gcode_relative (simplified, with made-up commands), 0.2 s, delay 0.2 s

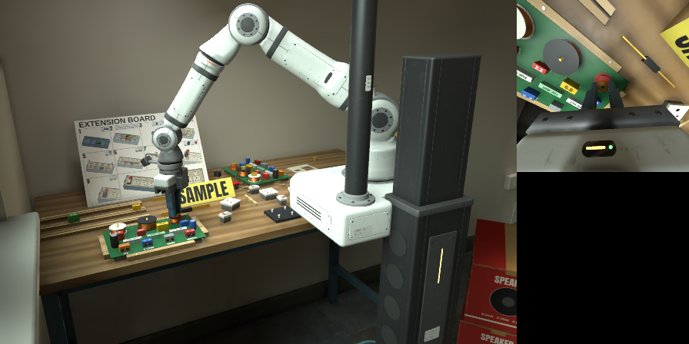R 314 500 47, -1 -1 -100, 72 -70 0, 20. Base. Camera -860 716 544, 88 -36 -31, -39 -92 -2

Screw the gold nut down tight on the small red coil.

G91 G1 X0.0 Y0.0 Z0.0 A-0.1 B-0.3 C-18.2 S0.0
